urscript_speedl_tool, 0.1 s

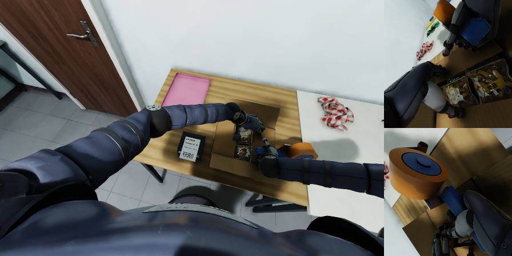R 355 634 283, 25 26 93, 33 88 -33, 0, tips -8 19 122, 19 32 84, 6 29 78, -8 24 74, -19 27 72. L 277 668 355, 10 99 12, -99 10 6, 96, tips 15 9 123, 21 -106 124, 4 -106 125, -13 -107 121, -28 -104 102. Base. Head 7 60. Camera 757, 0 87 50, 100 0 0

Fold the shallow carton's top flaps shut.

speedl(in_tool([0.036, -0.073, -0.026, 0.00, 0.00, 0.00]), a=5) # right
rq_move(255) # right
set_thumb([0.000, 0.000, 0.000]) # right
set_index([0.000, 0.000, 0.000]) # right
set_middle([0.000, 0.000, 0.000]) # right
set_ring([0.000, 0.000, 0.000]) # right
set_little([0.000, 0.000, 0.000]) # right
speedl(in_tool([0.000, 0.000, 0.000, 0.00, 0.00, 0.00]), a=5) # left
rq_move(0) # left
set_thumb([0.000, 0.000, 0.000]) # left
set_index([0.000, 0.000, 0.000]) # left
set_middle([0.000, 0.000, 0.000]) # left
set_ring([0.000, 0.000, 0.000]) # left
set_little([0.000, 0.000, 0.000]) # left
set_base([0.000, 0.000, 0.00])
set_head([0.00, 0.00])
